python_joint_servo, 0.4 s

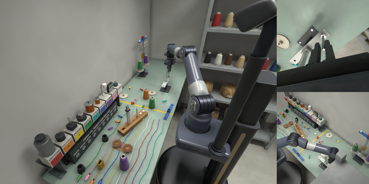R joints 59 60 37 -1 83 149, 388 -541 166, -1 -1 -100, -46 -89 1, 14. Torso joints 437. Base. Camera 125 785 830, 34 -75 -57, -92 -40 -2
arm.servo_j([1.023, 1.050, 0.640, -0.009, 1.449, 2.593])
arm.gripper.move(0.014)
torso.move(0.437)
base.move(0.000, 0.000, 0.000)

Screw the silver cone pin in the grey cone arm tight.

arm.servo_j([1.024, 1.051, 0.638, -0.007, 1.452, 1.687])
